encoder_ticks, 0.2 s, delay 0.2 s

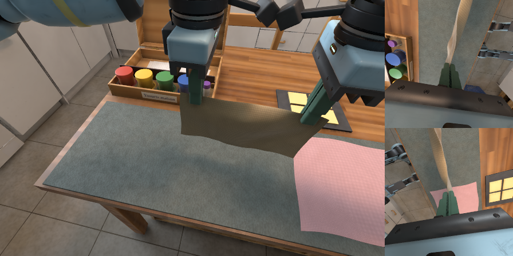R joints 142 45 -80 117 110 -104 -2, 437 -190 201, 0 0 -100, 97 -23 0, 2. L joints 141 11 -81 89 105 -102 -23, 483 -6 202, -1 0 -100, -97 24 1, 2. Torso joints 263. Base. Head 0 50. Camera 234 0 409, 64 0 -77, 0 -100 0
3663,2563,1140,3375,3302,868,2028,2,3647,2169,1131,3057,3242,887,1787,2,263,0,0,2048,2049,2616

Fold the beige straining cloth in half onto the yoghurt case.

3661,2490,1131,3296,3238,871,2009,0,3644,2207,1130,3035,3191,892,1718,0,263,0,0,2048,2049,2616
